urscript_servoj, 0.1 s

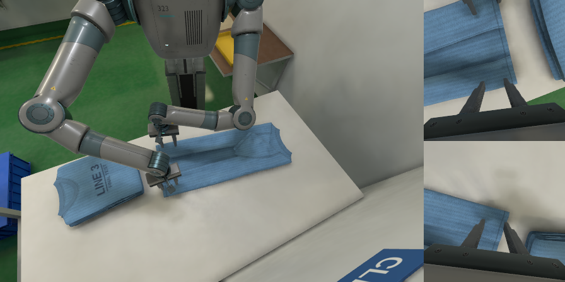R joints 75 28 -110 95 73 -65 59, 565 -132 43, -1 0 -100, 25 -97 0, 55. L joints 46 0 -87 104 47 -102 98, 359 -125 55, 0 1 -100, 0 -100 -1, 54. Torso joints 855. Base. Camera 838 -14 921, -48 11 -87, 14 99 5
servoj([1.3005, 0.4845, -1.9124, 1.6568, 1.2688, -1.1400, 1.0238]) # right
rq_move(146) # right
servoj([0.7950, 0.0044, -1.5201, 1.8104, 0.8162, -1.7759, 1.7087]) # left
rq_move(147) # left
set_torso([0.855])
set_base([0.000, 0.000, 0.0000])

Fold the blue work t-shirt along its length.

servoj([1.2868, 0.4754, -1.8991, 1.6332, 1.2585, -1.1481, 1.1249]) # right
servoj([0.7730, -0.0568, -1.5118, 1.7100, 0.7834, -1.7499, 1.7716]) # left
set_torso([0.854])
set_base([0.000, 0.000, -0.0003])
